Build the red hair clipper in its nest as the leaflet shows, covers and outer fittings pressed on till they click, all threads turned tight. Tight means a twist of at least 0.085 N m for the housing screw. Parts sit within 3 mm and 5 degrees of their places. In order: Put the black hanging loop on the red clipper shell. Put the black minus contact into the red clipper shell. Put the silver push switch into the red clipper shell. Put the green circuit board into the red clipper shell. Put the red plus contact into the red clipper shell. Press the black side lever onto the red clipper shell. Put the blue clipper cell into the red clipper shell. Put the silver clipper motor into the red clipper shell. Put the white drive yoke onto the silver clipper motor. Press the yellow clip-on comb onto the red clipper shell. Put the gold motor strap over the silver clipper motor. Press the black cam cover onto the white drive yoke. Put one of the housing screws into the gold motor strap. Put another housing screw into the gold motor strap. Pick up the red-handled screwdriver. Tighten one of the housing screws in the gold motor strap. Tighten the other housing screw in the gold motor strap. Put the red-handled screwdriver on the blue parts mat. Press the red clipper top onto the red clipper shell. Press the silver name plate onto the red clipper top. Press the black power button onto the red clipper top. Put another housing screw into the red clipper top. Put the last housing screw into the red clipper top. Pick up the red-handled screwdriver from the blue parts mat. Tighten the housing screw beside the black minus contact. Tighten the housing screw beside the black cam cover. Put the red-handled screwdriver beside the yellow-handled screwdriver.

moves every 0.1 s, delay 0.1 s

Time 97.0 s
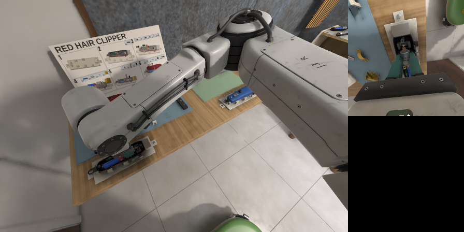C554 R460605286500600500549500413023e537530321 E472554

R500502500
R501503500
hold
R500500500
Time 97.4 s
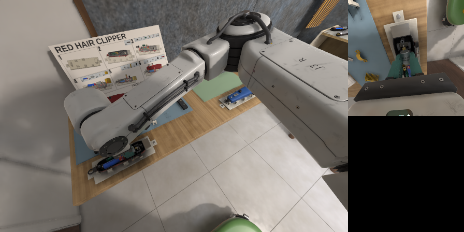C554 R460606286500600500549500413023e537531321 E472554

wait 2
R500500500
R500501500501500500510
R500501500501500500507
R500500499500500500500
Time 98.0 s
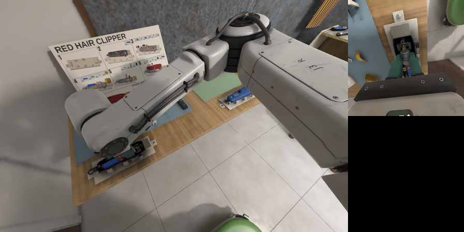C554 R460607286500600500549500413023e537531321 E472554

hold
hold
hold
hold
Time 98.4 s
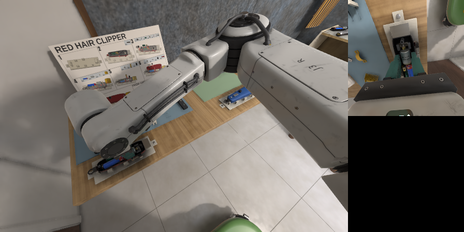C554 R460607286500600500549500413030e537531321 E472554

hold
R501487502500498500500
R503477505500494500500
R510480518500478500500e516481503
R517490531500461500500e526485504
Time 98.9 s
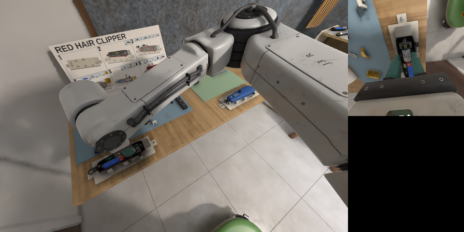C554 R461601288500600500556500417030e538528321 E472554

R521497538500453500500e531491504
R522500538500451500500e532494503
R521499538500451500500
R521500538500452500500
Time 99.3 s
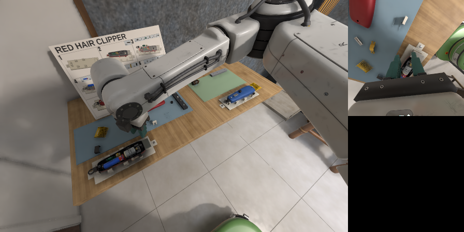C554 R469600303500600500596500471030e550523323 E472554

R520501537501453500500e524497500
R520505535501454500500e520497499
R514512526500467500500
R508518513500483500500
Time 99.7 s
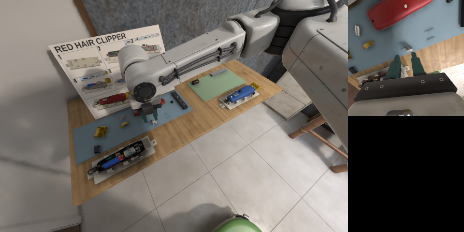C554 R478600319500600500593500536030e561521323 E472554

R502514504500493500500
R500506501
hold
hold
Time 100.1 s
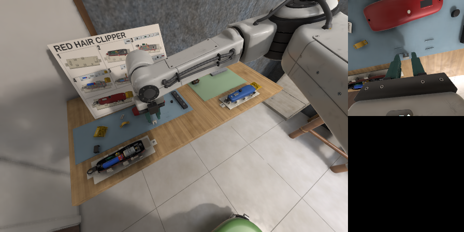C554 R479605321500600500589500545030e562524323 E472554

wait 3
R500503499
R500506499501499500500
R500507499
R500506500
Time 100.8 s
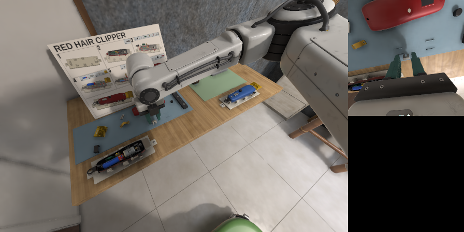C554 R479607320500600500589500546030e562525323 E472554

R500505500
hold
hold
R500500500500500500480
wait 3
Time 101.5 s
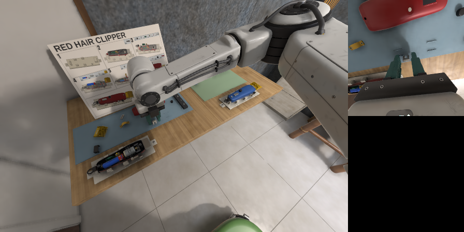C554 R479608320500600501589500546030e562527323 E472554

hold
hold
hold
hold
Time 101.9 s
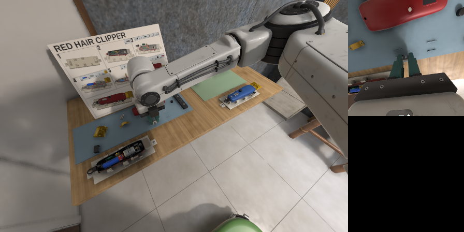C554 R479608320500600501589500546017e562527323 E472554

R500499500500500500493
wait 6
R500488499
R500475498500502500500
R498468493500510500500
R495470486499520500500e497481499
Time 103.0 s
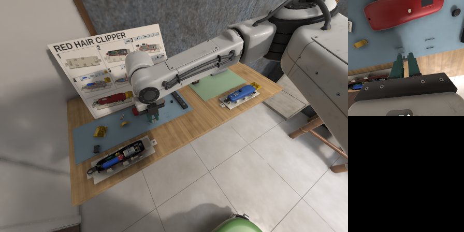C554 R479603320500600501589500545017e562524323 E472554

R491480477500533500500e489483499
R489492470500544500500
R487498466500549500500
R487499466499550500500e481499500
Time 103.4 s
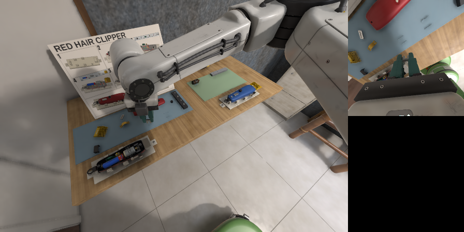C554 R475595311500600501600500501017e559518322 E472554

R487500465499549500500
R488501467500548500500
R489507470500544500500
R491513476500536500500e481508499
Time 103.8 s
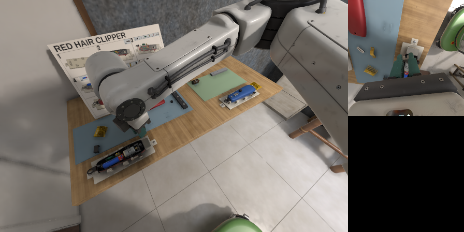C554 R470595297500600501576500435017e550519322 E472554

R495518486500521500500
R499520495500508500500
R501514500
hold
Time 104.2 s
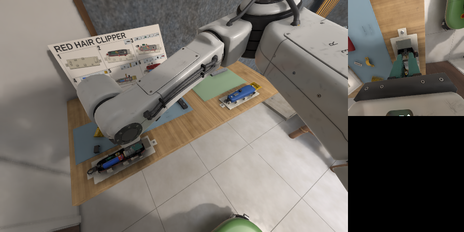C554 R467602290501600500549500413017e544524322 E472554

hold
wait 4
R500501499
R500503499
R500503500
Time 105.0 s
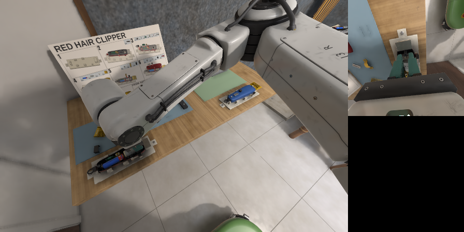C554 R468604290501600500549500413017e545525322 E472554

R500502500
R500502500
R500503500
hold
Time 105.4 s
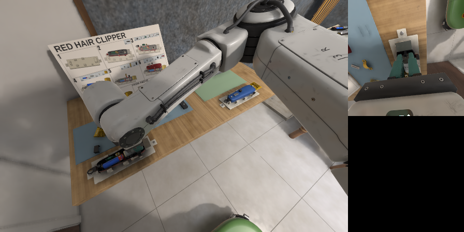C554 R467605290500600500549500413017e544526322 E472554

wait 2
R500500500
R500501500500500500510
R500501500500500500507
hold
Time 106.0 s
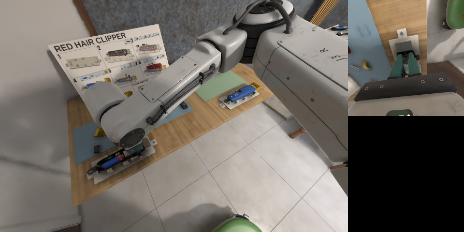C554 R467606290501600500549500413017e544526322 E472554

hold
hold
hold
hold
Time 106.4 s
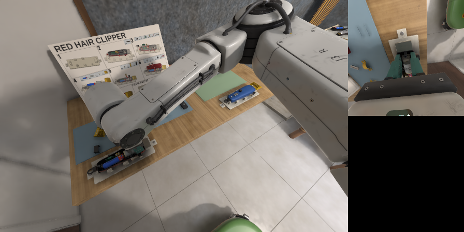C554 R467606290501600500549500413024e544526322 E472554

hold
R498488500
R494477502500502500535
R477480509500507500500
R458491517500512500500e468498494
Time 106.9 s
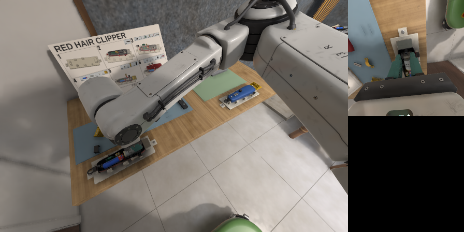C554 R466601291500600501548500413024e544524322 E472554

R447497520500516500500e459502491
R445499522500517501500e456503488
R444500522500517501500
R444500522500517501500
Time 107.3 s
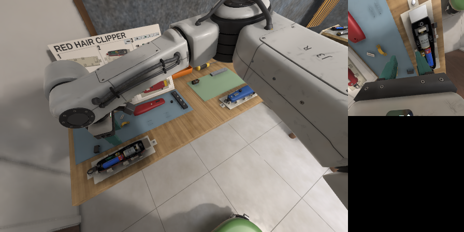C554 R446598299500600500529500404054e528523318 E472554

R448502520500516501500
R456507518500514500500
R472514512501509500500e472510484
R487519506e485508491
